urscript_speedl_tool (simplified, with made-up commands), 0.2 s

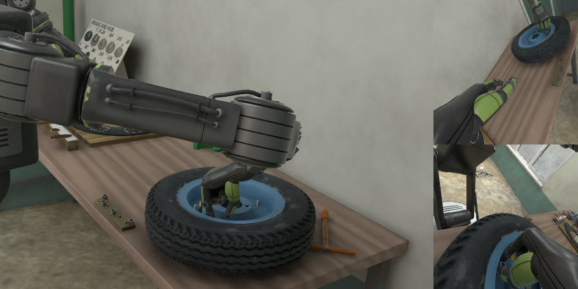R 38 520 982, 0 100 0, -95 0 32, 2, tips 16 34 124, 16 57 126, 7 44 65, -10 42 58, -22 41 52. L -367 355 1355, 0 100 -1, -100 0 1, 32, tips 68 -88 86, 32 -130 110, 5 -139 115, -21 -130 111, -46 -110 96. Base. Camera 607, 2 34 94, 100 -7 0

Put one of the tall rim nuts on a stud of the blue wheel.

right: speedl(in_tool([-0.001, -0.003, 0.004, 0.00, 0.00, 0.00]), a=5)
right: rq_move(251)
right: set_thumb([-0.011, -0.036, 0.008])
right: set_index([-0.005, 0.034, 0.010])
right: set_middle([0.000, 0.000, 0.000])
right: set_ring([0.000, 0.000, 0.000])
right: set_little([0.000, 0.000, 0.000])
left: speedl(in_tool([0.000, 0.000, 0.000, 0.00, 0.00, 0.00]), a=5)
left: rq_move(170)
left: set_thumb([0.000, 0.000, 0.000])
left: set_index([0.000, 0.000, 0.000])
left: set_middle([0.000, 0.000, 0.000])
left: set_ring([0.000, 0.000, 0.000])
left: set_little([0.000, 0.000, 0.000])
set_base([0.000, 0.000, 0.00])
